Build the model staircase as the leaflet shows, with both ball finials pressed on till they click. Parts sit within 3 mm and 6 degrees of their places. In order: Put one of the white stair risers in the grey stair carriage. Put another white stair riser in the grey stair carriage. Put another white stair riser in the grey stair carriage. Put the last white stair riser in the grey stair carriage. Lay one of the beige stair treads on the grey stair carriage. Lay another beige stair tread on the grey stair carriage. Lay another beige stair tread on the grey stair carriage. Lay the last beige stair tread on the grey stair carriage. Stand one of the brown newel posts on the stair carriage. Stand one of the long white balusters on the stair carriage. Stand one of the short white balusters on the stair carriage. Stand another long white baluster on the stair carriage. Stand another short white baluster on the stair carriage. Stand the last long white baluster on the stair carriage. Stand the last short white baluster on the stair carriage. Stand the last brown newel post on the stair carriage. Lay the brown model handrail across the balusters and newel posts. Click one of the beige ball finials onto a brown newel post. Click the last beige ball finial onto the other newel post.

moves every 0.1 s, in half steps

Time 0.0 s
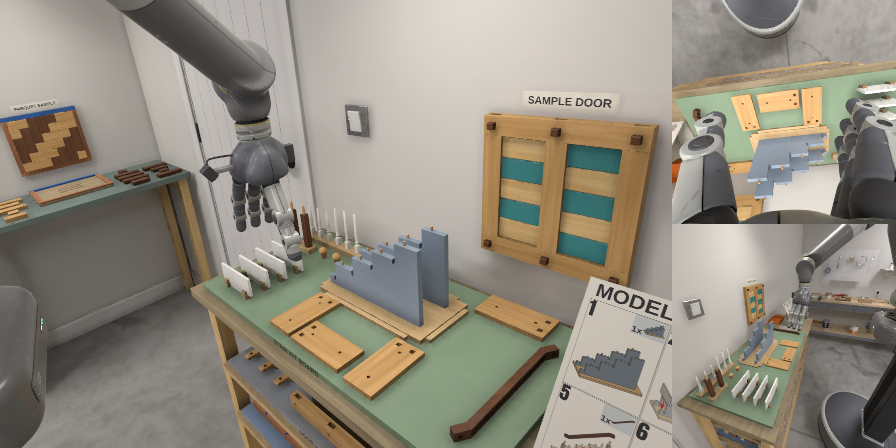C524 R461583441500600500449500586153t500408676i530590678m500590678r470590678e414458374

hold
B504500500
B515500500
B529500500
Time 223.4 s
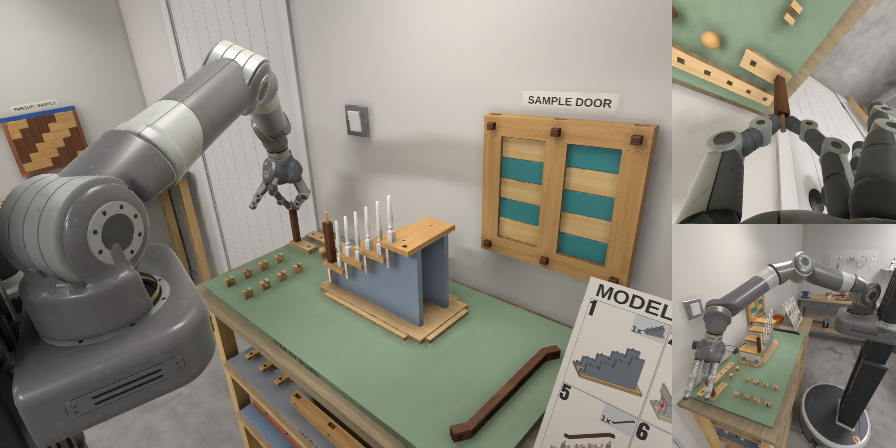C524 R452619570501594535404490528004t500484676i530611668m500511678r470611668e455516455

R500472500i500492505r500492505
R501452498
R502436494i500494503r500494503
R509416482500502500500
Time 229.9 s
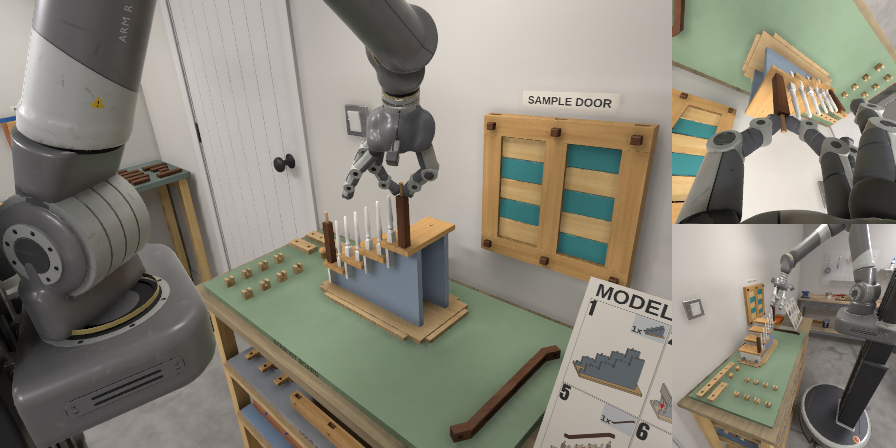C524 R523572453500592538405488530003t500485676i530595676m500510678r470595676e465456365

R500500500t500498500m500501500
R500498500t500497500m500502500
R500484500t500496500m500503500
R500464497t500492500i500508496m500510500r500508496
R498438486t500489500i500519490m500514500r500519490
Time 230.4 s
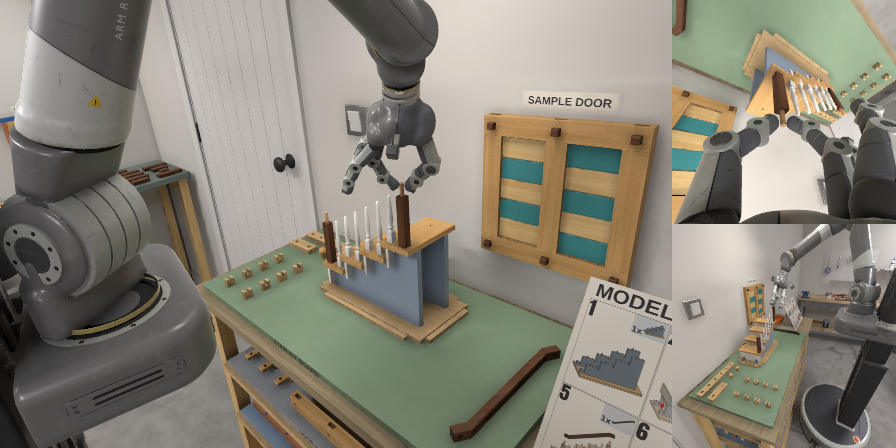C524 R523568452500592538405488530013t500480676i530596675m500515678r470596675e462455365

R497422473t500492500i500520488m500511500r500520488
R500430466t500495500i500516489r500516489
R508452459i500510492r500510492
R520498453i500509493r500509493
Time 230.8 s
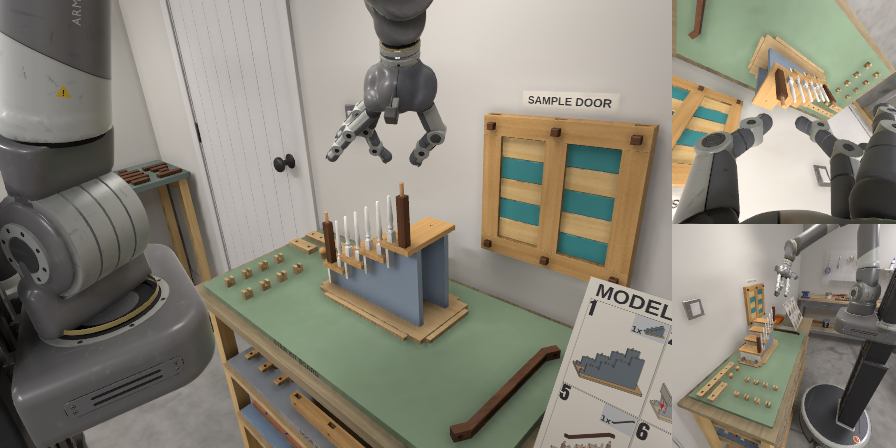C524 R523553445501592538405489530031t500472676i530618662m500526678r470618662e450451364

R528542449i500506495r500506495
R536576447
R544596448i500501499r500501499
R542604449497502500500i500503497r500503497
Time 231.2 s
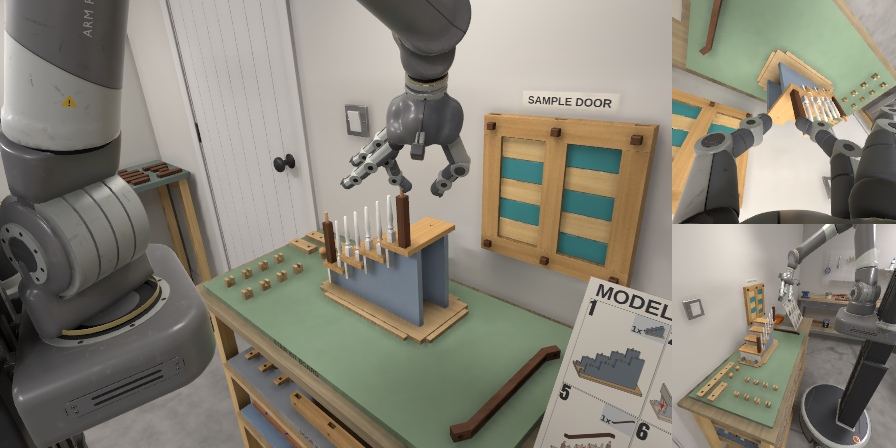C524 R531568434500592538405488529032t500471676i530622660m500526678r470622660e461455357

R541606451494506501500
R542606454488516503500
R542604454482524507500
R543604455480526507500
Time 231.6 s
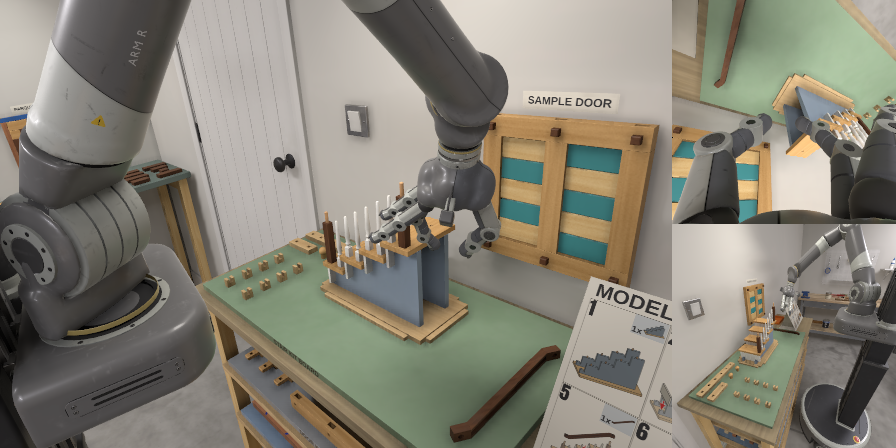C524 R540592423500595531409487540032t500471676i530622659m500526678r470622659e477464356

R543604452478528506500
R543604452476530505500
R543604455476528502500
R543604455476528502500
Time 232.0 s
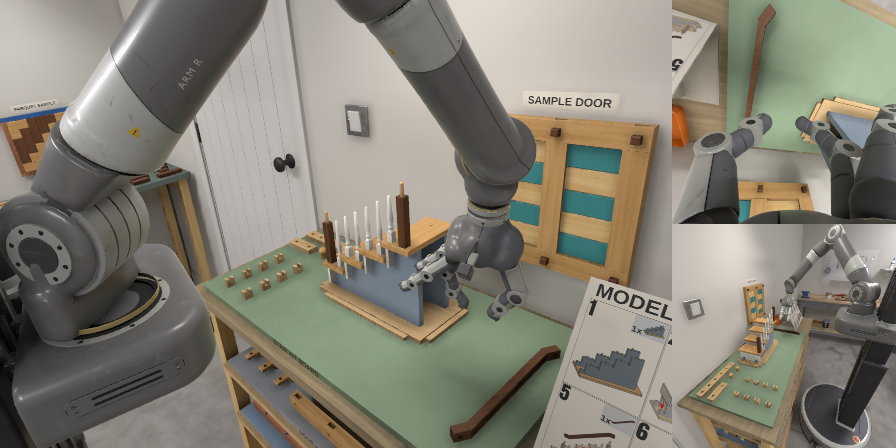C524 R549616412499599515421490560032t500471676i530622659m500526678r470622659e492476365

R543600455479528502500
R538592458483524500500
R530578465484520498500
R517556480490512497500
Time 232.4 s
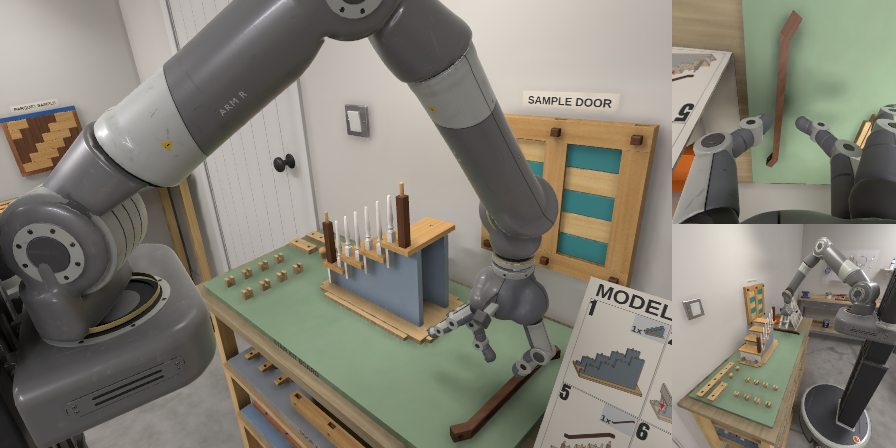C524 R557637402499600501433498574032t500471676i530622659m500526678r470622659e503490374

R508538496
R503522500
R500512500
R499506502
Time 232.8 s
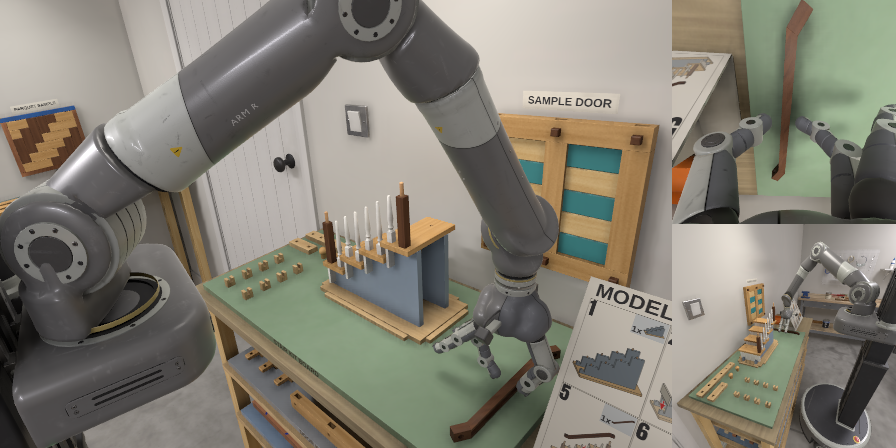C524 R558643401500600500434500575032t500471676i530622659m500526678r470622659e505494376

hold
hold
R501500498500502500500
R500500500
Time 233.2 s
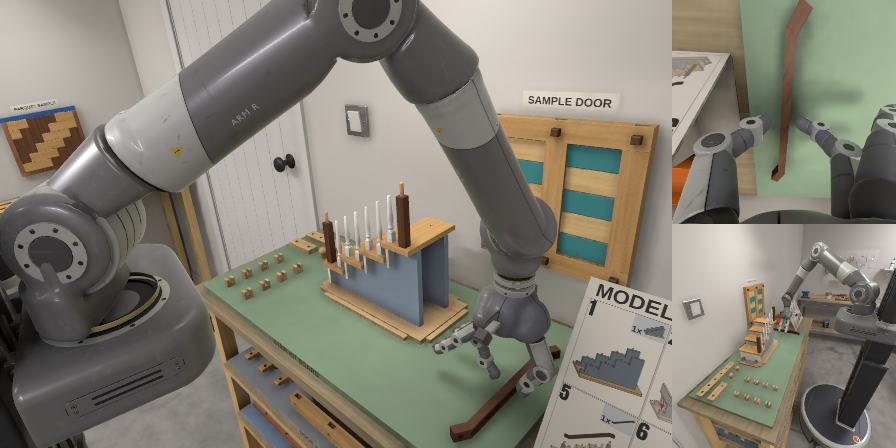C524 R558643401500600500435500576032t500471676i530622659m500526678r470622659e505494376

hold
hold
hold
R500510500t500505500i500502498m500494500r500502498
R499522502
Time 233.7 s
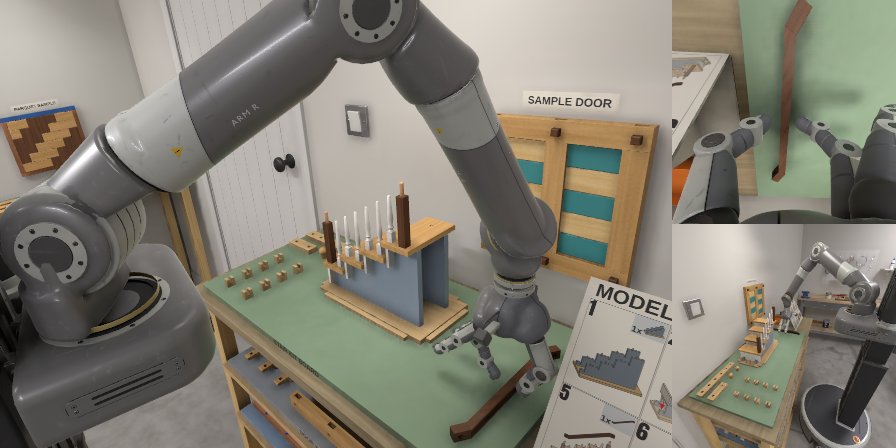C524 R558644402500600500435500576030t500472676i530622659m500525678r470622659e506495377

R499526502t500505500m500494500
R499524502t500505500i500503497m500494500r500503497
R499518502t500505500m500494500
R500512500t500505500m500494500
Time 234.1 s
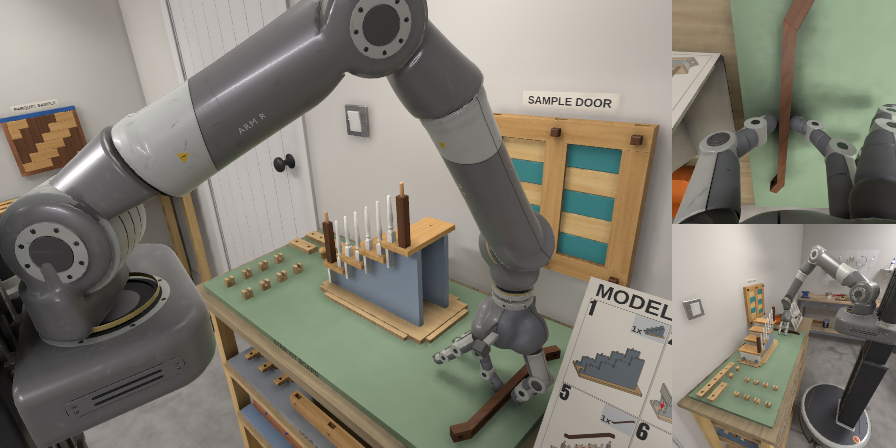C524 R558649402500600500435500576016t500478676i530621660m500517678r470621660e508498378

R500506500t500505500m500494500
R500504500t500505500m500497500
Rt500506498i500503497m500490496r500503497
Rt500516493i500500499m500474487r500500499
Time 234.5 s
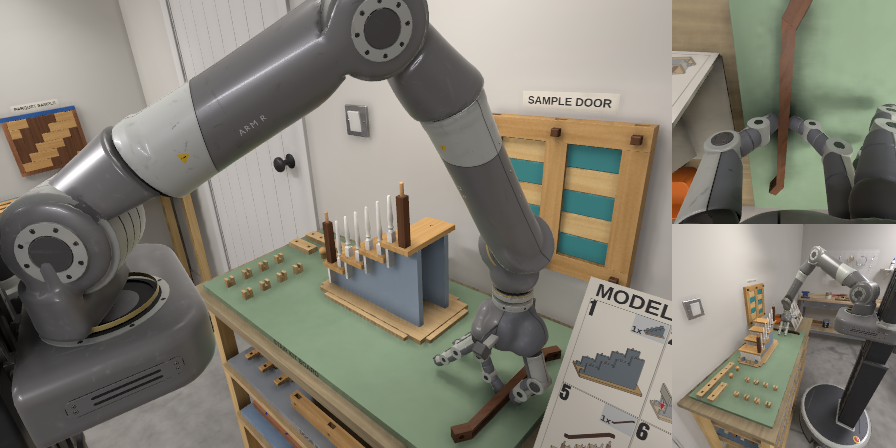C524 R558650402500600500435500576011t500481676i530620661m500515679r470620661e508499378

Rt500526486i500497503m500460475r500497503
R499502502t500528485i500494504m500457473r500494504
Ri500494504r500494504
Ri500493505r500493505
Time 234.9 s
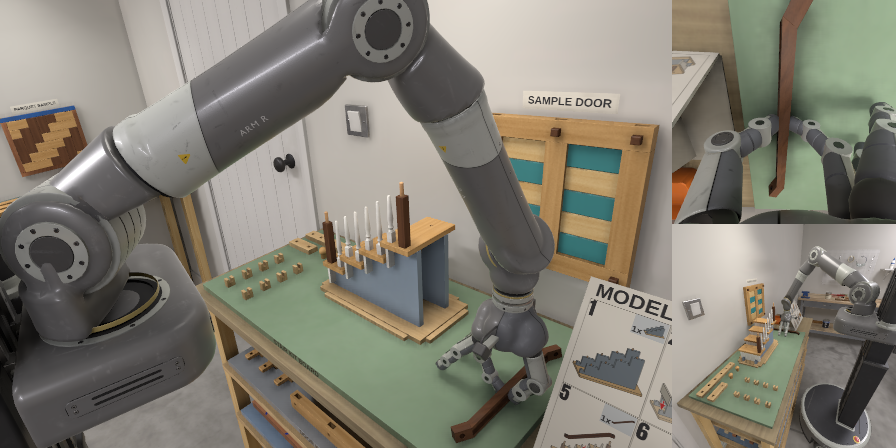C524 R558650402500600500435500576006t500484675i530613666m500513677r470613666e508499378

Ri500492505r500492505
Ri500492505r500492505
R498498499
R494484498501502498500i500493504r500493504
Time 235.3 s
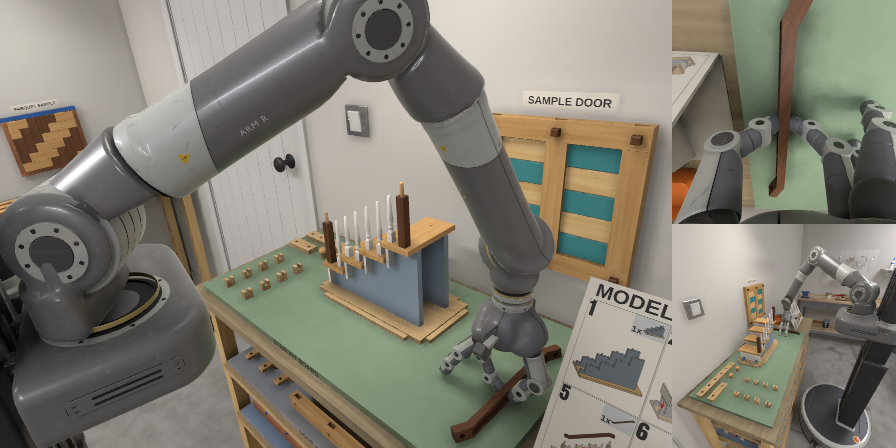C524 R558650402500600500435500576006t500484675i530605672m500513677r470605672e508499378

R485464497505504496500
R461446496512508491500
R434440496515516486500i500497501r500497501
R410444511518522486500
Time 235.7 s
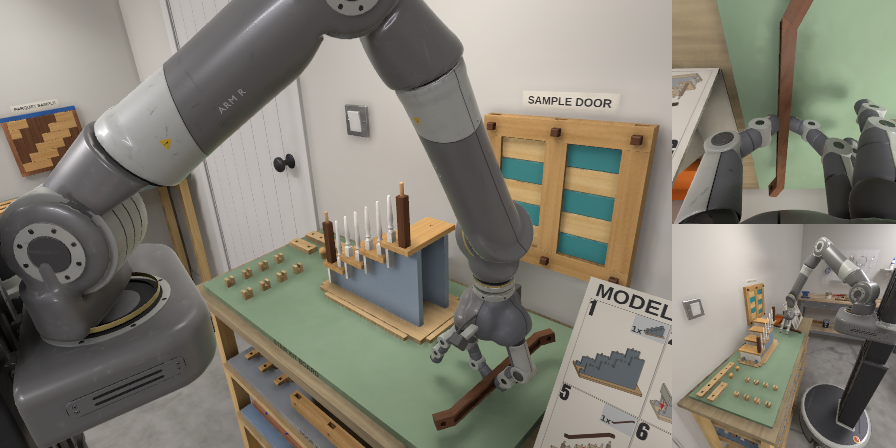C524 R549640401507600507441498580006t500484675i530599675m500513677r470599675e500486373

R395456532519524487500i500498501r500498501
R393472548517524490500i500497501r500496501
R395486559514522495500
R397494569513522499500
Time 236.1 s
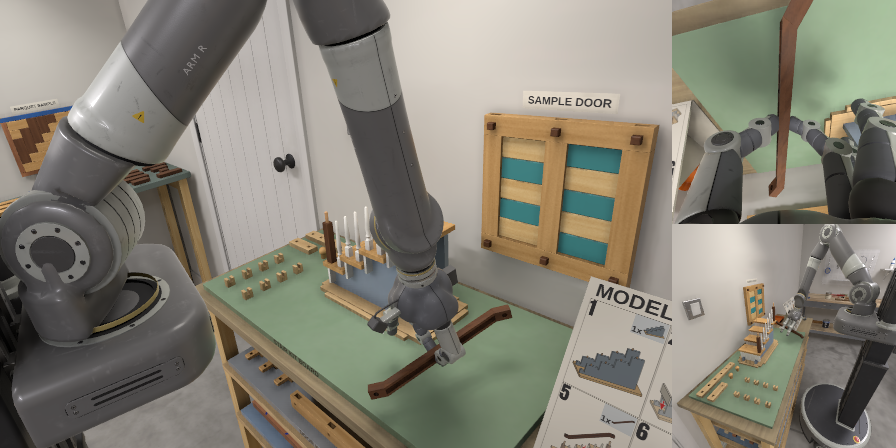C524 R526633411517597518456492589006t500484675i530595676m500513677r470595676e487472379

R399498573513522499500
R401502574511522498500e469492569
R404504576510520500500e471498570
R406504580510518500500e467502572
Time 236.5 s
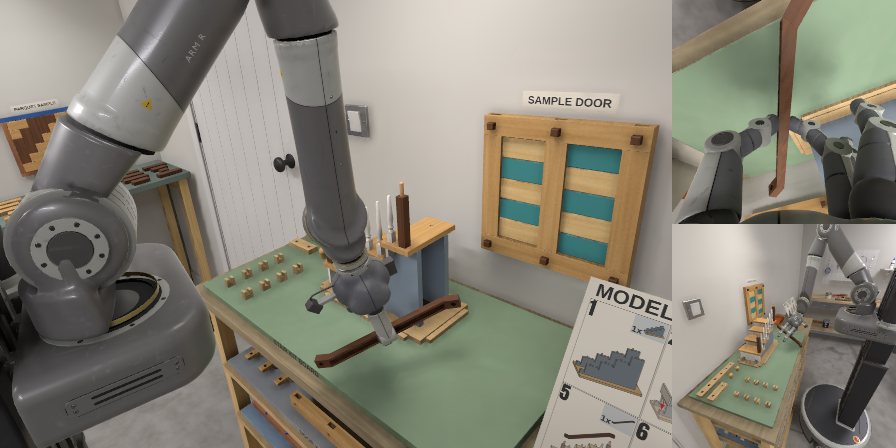C524 R504633428522595523472484595006t500484675i530595676m500513677r470594676e480470395

R407502583513518499500e463504570
R410500582513520499500e462506569
R411498584513520499500e457508568
R411494584517518497500
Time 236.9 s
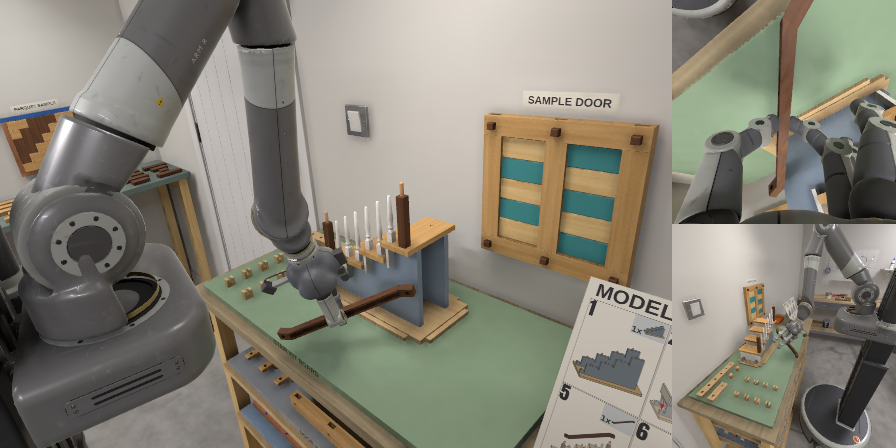C524 R484633447527592528487475596006t500484675i530595676m500513677r470594676e470471411

R413488585520518497500
R416480587522518494500
R420470588524518491500
R426456584529516487500
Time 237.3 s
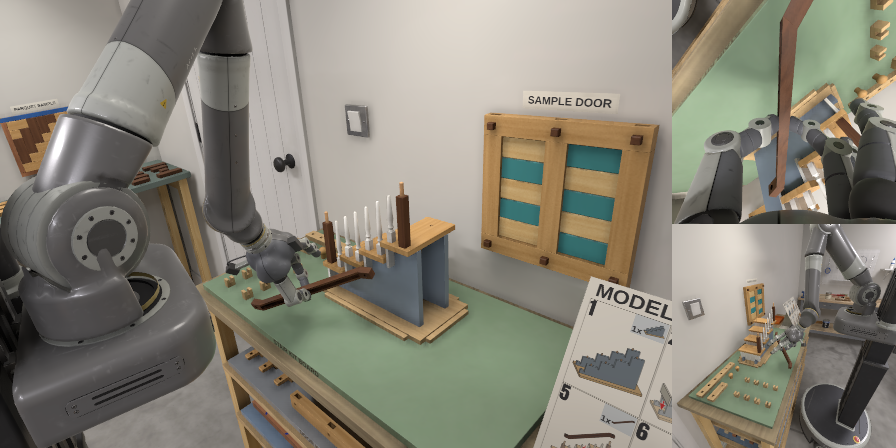C524 R465628467536585538499460592006t500484675i530595676m500513677r470594676e457473424

R436440580535516483500
R452424572541514478500
R468412564546510472500e435502524
R488404551548506468500e443504523
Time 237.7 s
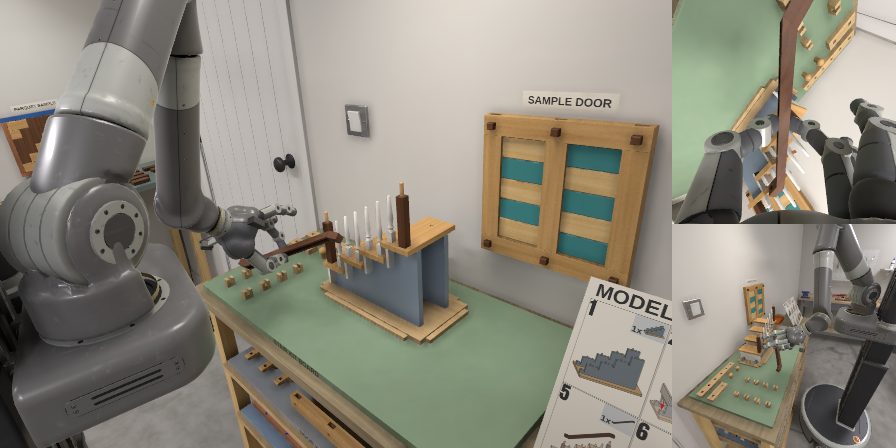C524 R455611483553564556500434575006t500484675i530595676m500513677r470594676e441472430

R510400537548504466500e447508521
R532402521546504464500e458514524
R553406509546502462500e471522529
R578420495541502461500e488534536
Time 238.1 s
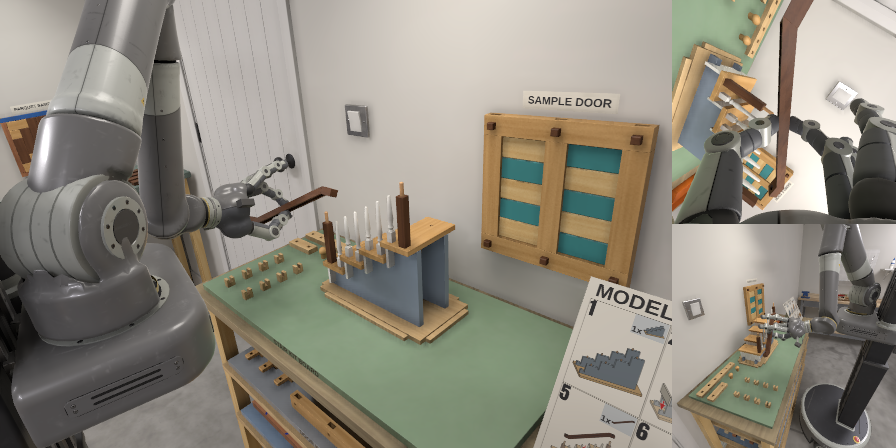C524 R461589489566526570482414548006t500484675i530595676m500513677r470594676e432474434

R596438481536502464500e506544542
R610460469528500469500e524556545
R617484459522500474500e538564546
R609502456515502479500e545568543
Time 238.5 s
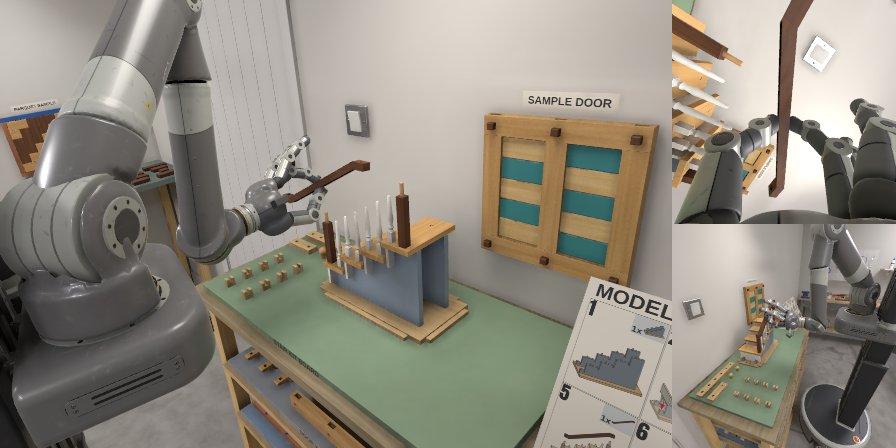C524 R483578483568495573462412529006t500484675i530595676m500513677r470594676e437484442

R593512462509502484500
R567518470504502491500
R543518479502502494500
R524512488
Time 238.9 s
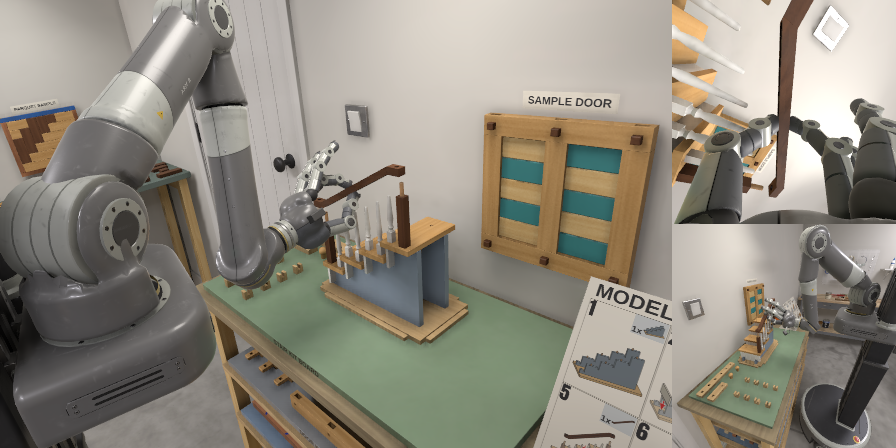C524 R498581477568486572455414525006t500484675i530595676m500513677r470594676e444495448

R512508494
R504506498
R501504498
hold
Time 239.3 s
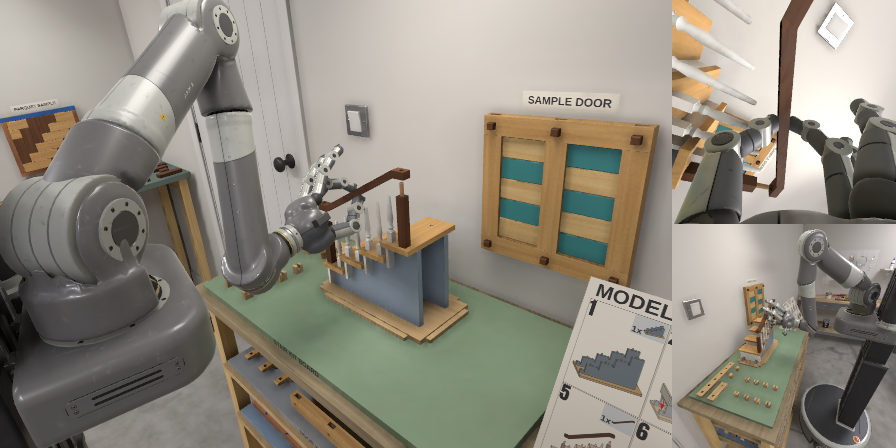C524 R499583476568485572455414525006t500484675i530595676m500513677r470594676e445497449

hold
hold
R500504500500502500500
R500508500
R499510502
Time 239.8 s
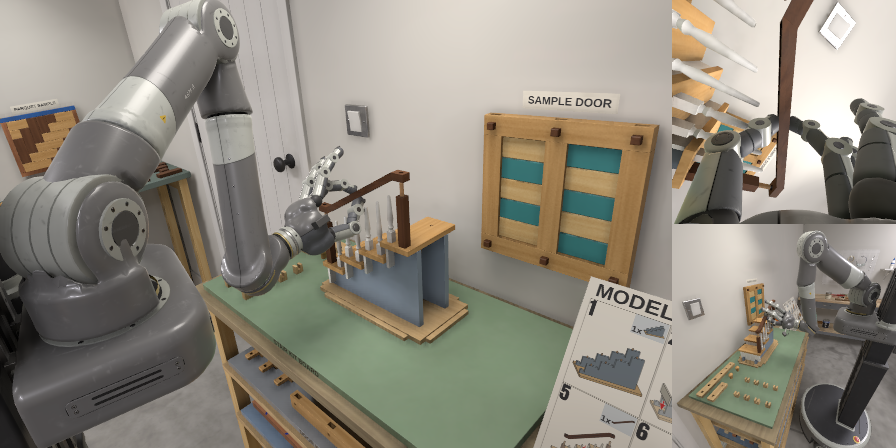C524 R499584477569485571455414526006t500484675i530595676m500513677r470594676e445498450

R500510500
R501510498500502500500
R501510498
R500508500
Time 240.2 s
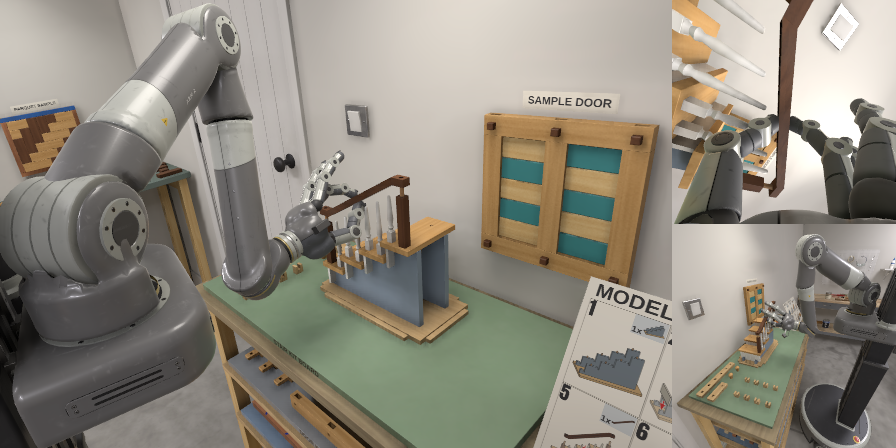C524 R499586476569485571455414526006t500484675i530595676m500513677r470594676e444501452

R500508500
R500510500
R500510500
R500510500
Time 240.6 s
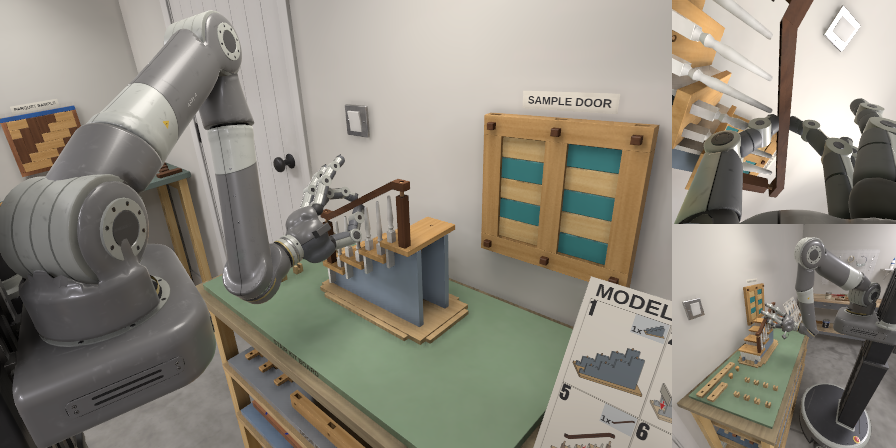C524 R499588477569485571455414526006t500484675i530595676m500513677r470594676e444503453

R498510499e487514511
R498510499e478516513
R500510500e476516512
R500508500
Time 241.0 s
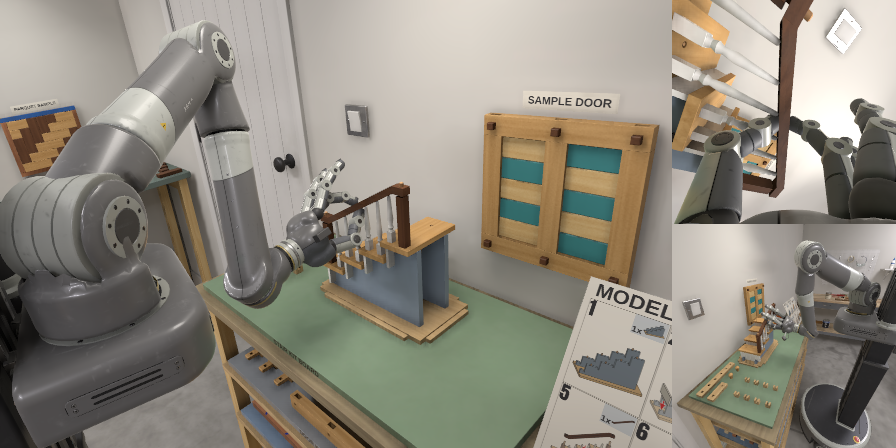C524 R499591477569485571455414526006t500484675i530595676m500513677r470594676e440506455

R500508500
hold
R501502498
hold
hold
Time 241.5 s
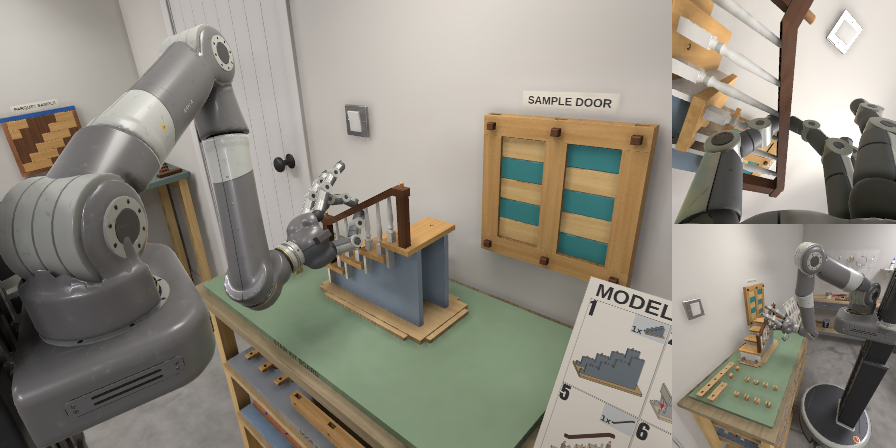C524 R499591477569485571455414526006t500484675i530595676m500513677r470594676e440508456

R500500500
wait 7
Rt500525487m500460476
Rt500512495m500479491
R500502500t500499500m500499500
Rt500498500m500501500
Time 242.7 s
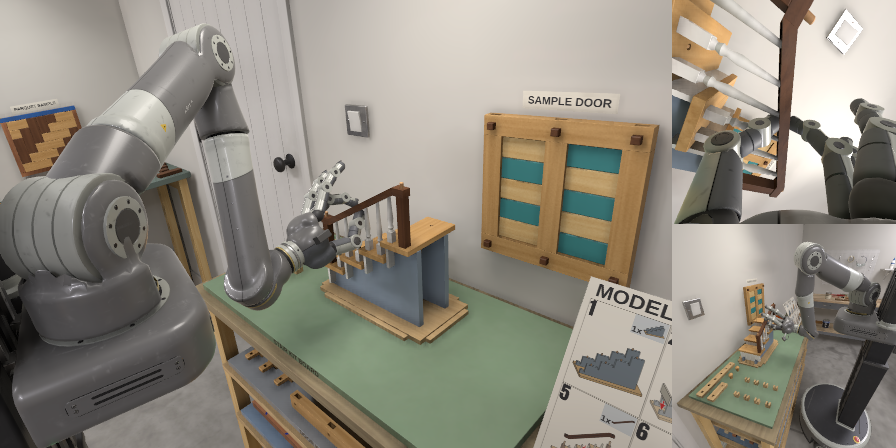C524 R499592477569485571455414526008t500483675i530595676m500514678r470594676e440508456

Rt500497500m500502500
Rt500497500m500502499
Rt500494500i500510495m500505499r500510495
Rt500496501i500517491m500506500r500516491
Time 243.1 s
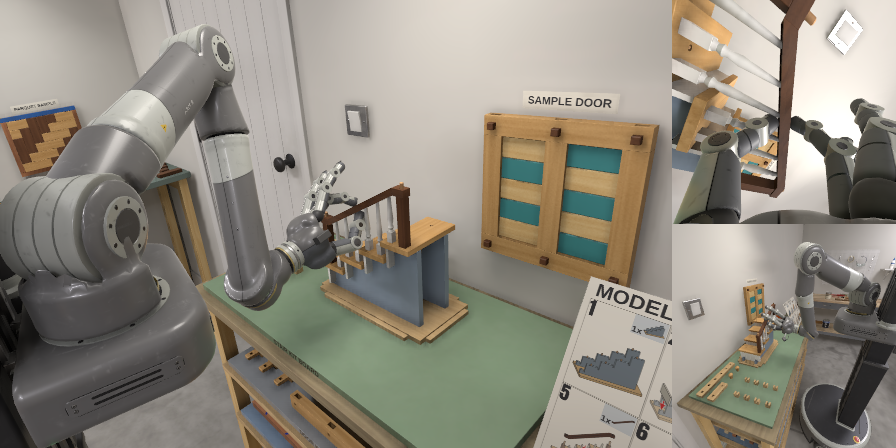C524 R499592477569485571455414526015t500479675i530597675m500518678r470596675e440508456

Ri500517490r500521488
Rt500498501i500516489r500516490
Ri500514490m500501500r500511493
Ri500511492r500509493
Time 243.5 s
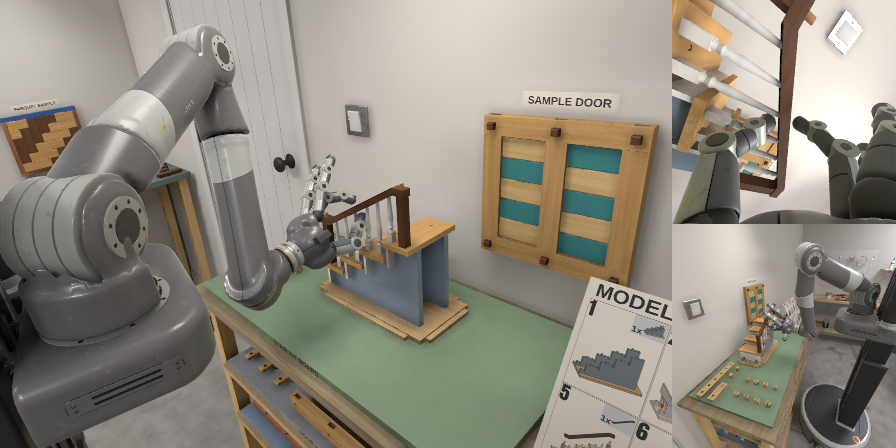C524 R499592477569485571455414526023t500476676i530618662m500522678r470617663e440508456

R500502500i500506495r500507494
hold
R499502502i500502498
hold
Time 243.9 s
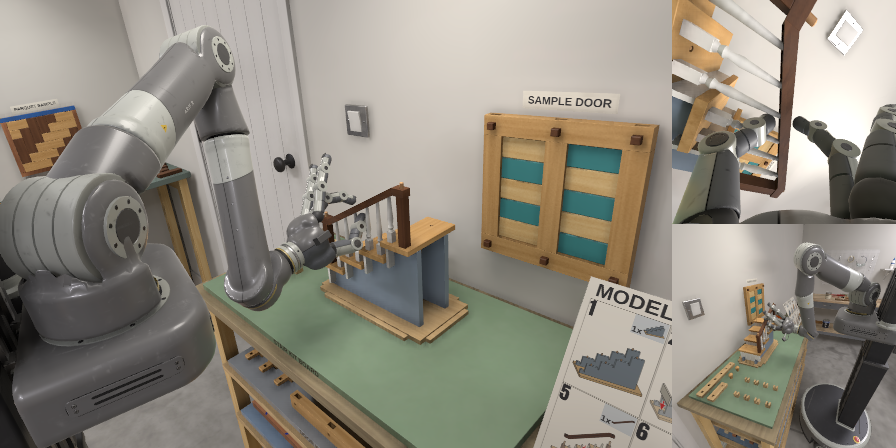C524 R499592477569485571455414526023t500476676i530622660m500522678r470624657e440508456

R497502500
R497502498
R495500496
R495500494
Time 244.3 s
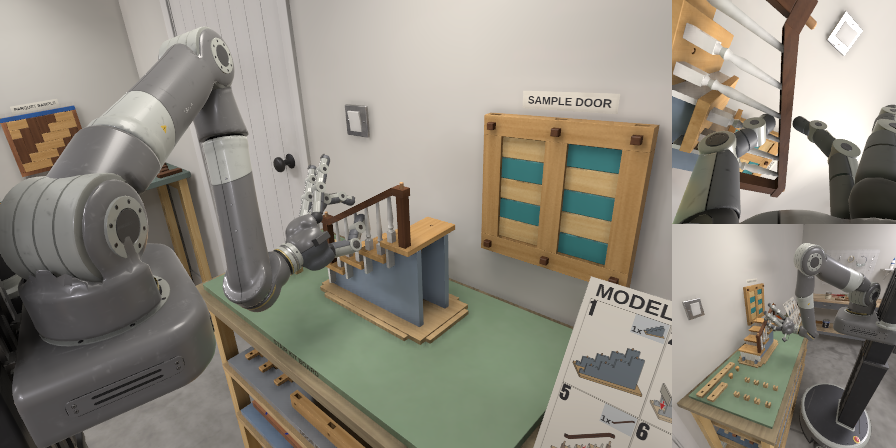C524 R498592477569485571455414526023t500476676i530623659m500522678r470624657e439509457

R490500490e475508507
R483500485e452514512
R479500482e435520514
R483500485e447518511
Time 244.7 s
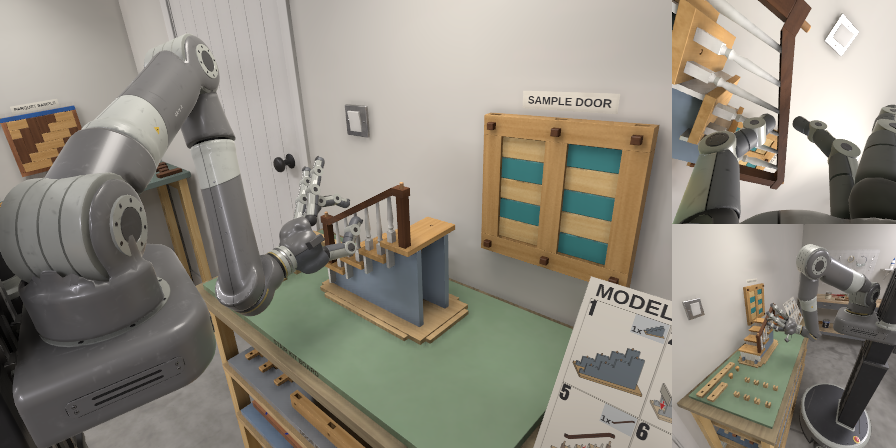C524 R495592473569486571455414526023t500476676i530623659m500522678r470624657e430511459

hold
R501500498
hold
hold
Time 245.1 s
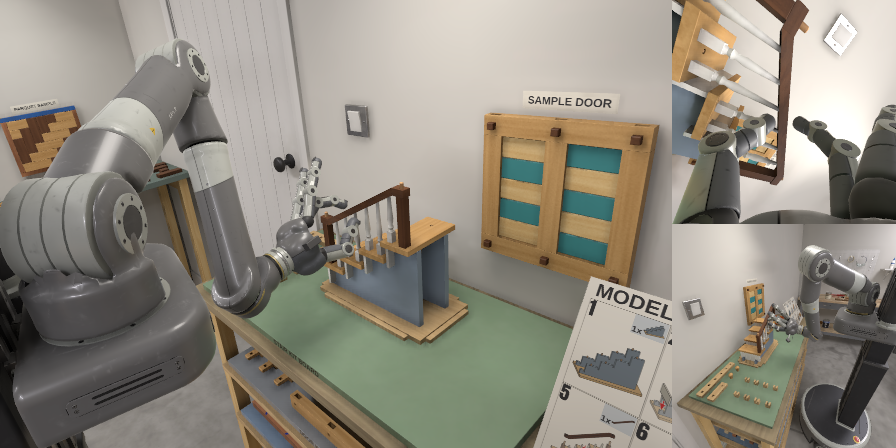C524 R494592473569485571455414526023t500476676i530623659m500522678r470624657e427512459

Re511498498
R500500500e536492494
Re552488491
Re553490489
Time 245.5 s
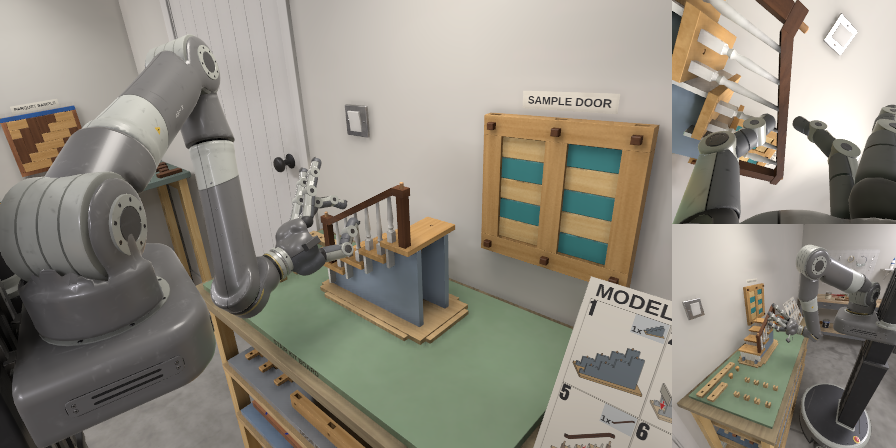C524 R494593473570485570456414526023t500476676i530623659m500522678r470624657e433511458

Re551492488
Re552494486
Re549494487
Re544496488
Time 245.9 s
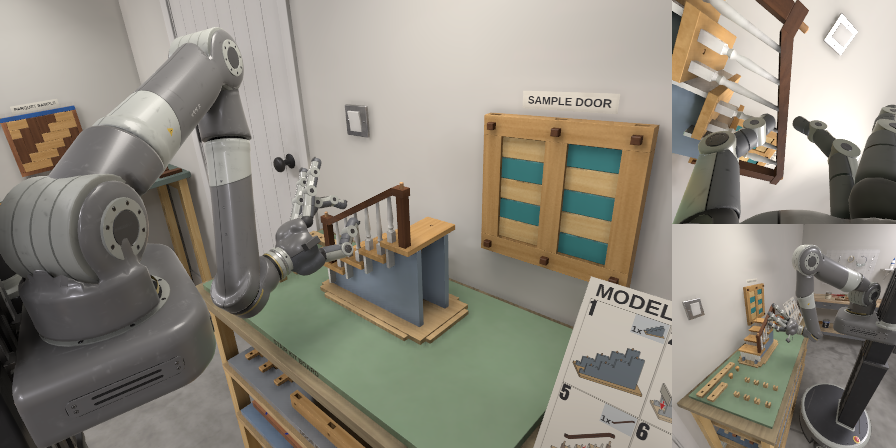C524 R494592473570485570456414526023t500476676i530623659m500522678r470624657e445509455

R498500499t500495500m500505500e538496488
R489498495499500502500t500492500m500508500e516494492
R478498493496504505500
R466502492496508509500t500495500
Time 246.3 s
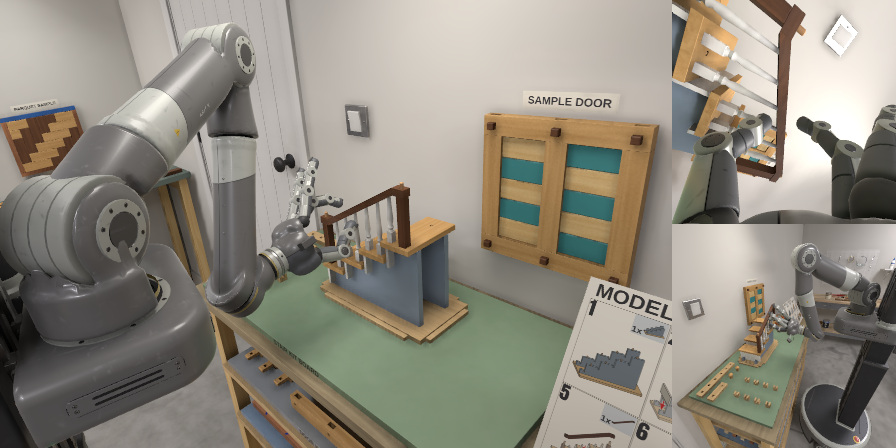C524 R492592472571488569458414528035t500470676i530623659m500529678r470624657e450507453

R461512496494508515500
R454528508491508523500e556486471
R450544520489506529500e567494470
R447560538488500533500e570508472
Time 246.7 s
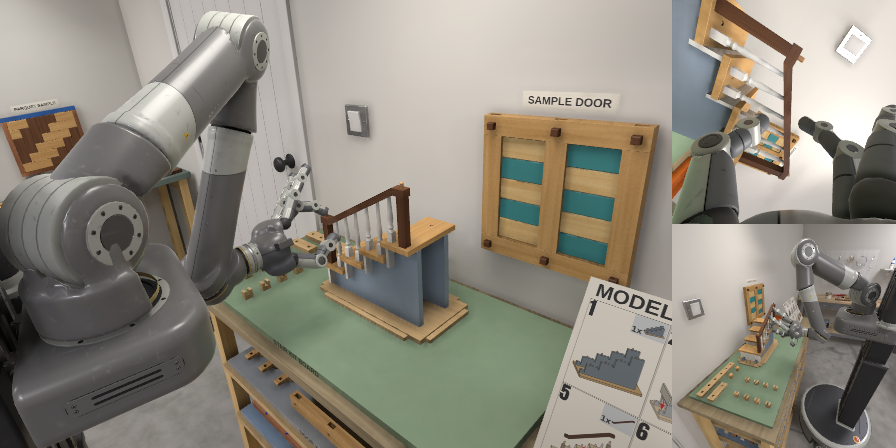C524 R482599473576504565474410536039t500468676i530623659m500530678r470624657e459504448

R443570555488494536500
R443570567488490536500
R444568576488486536500
R444562583490484535500
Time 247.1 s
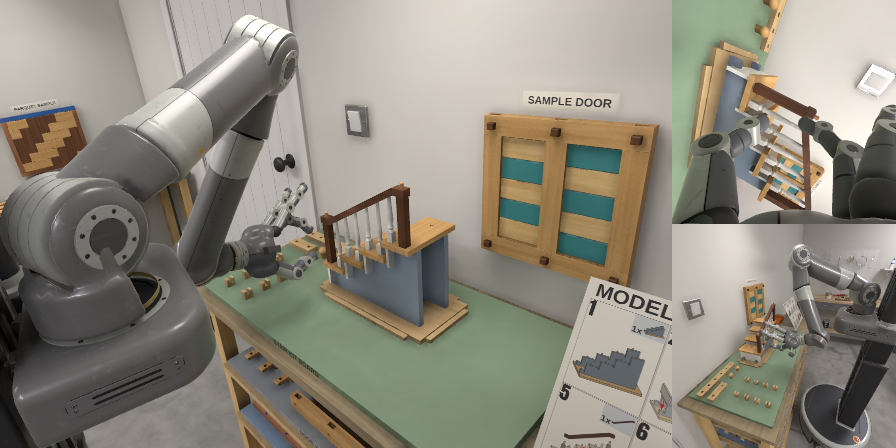C524 R469615488568529567496410543039t500468676i530623659m500530678r470624657e469508445

R444554586491482533500e524506488
R446548590492482534500e522502487
R452542596491482536500e518496486
R457532602491482536500e516490485
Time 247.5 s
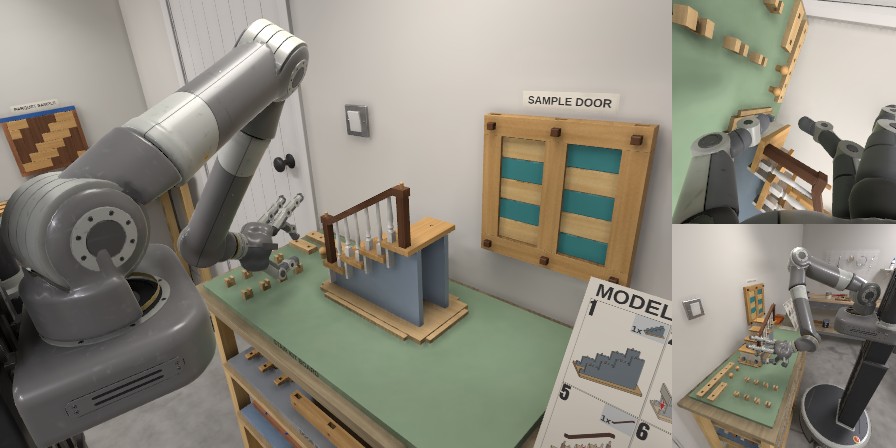C524 R457626508551548571512414549039t500468676i530623659m500530678r470624657e473510443

R467524602490482537500e519488481
R485514591487488538500e522484477
R503504577486494537500
R521498555486502537500
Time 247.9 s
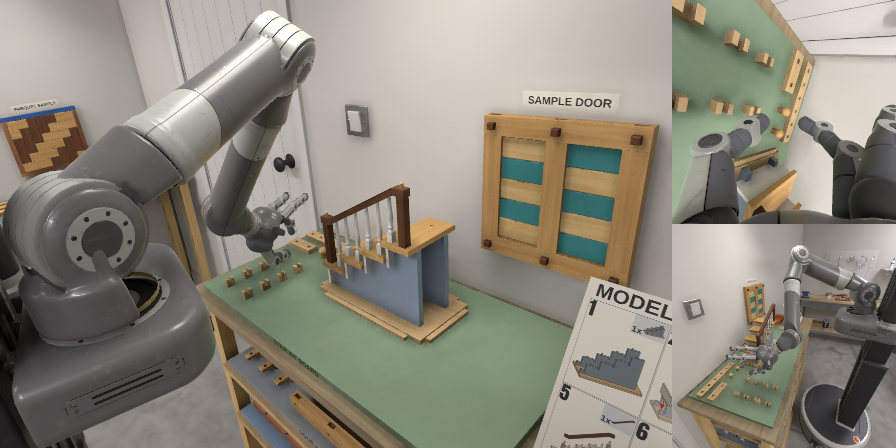C524 R452630529531565569530424558039t500468676i530623659m500530678r470624657e476507440

R534498535483510537500
R541498518478514536500
R540498510478516533500e506478482
R532498506481516526500e500486490
